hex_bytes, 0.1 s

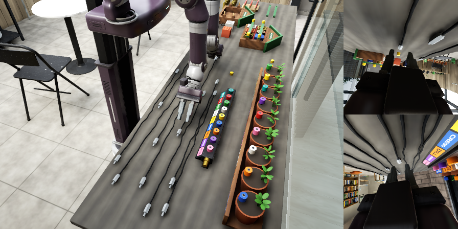R 46 688 704, -26 71 -66, 93 0 -36, 25. L 238 691 1208, 26 72 65, -93 1 37, 36. Base. Camera 742, 0 69 73, 100 0 0

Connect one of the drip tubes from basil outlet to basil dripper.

7F27EF88A800800800CBD7F67F5878800800800BAC800800800
